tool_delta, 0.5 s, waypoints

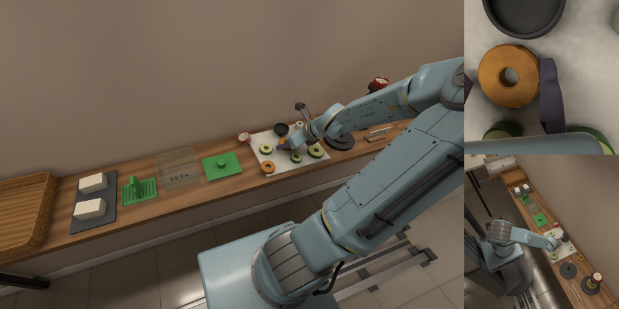R 227 539 516, -36 82 45, 78 0 62, 69. Base. Camera 573, 0 78 63, 100 0 0

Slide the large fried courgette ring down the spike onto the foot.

R498499503500500500486
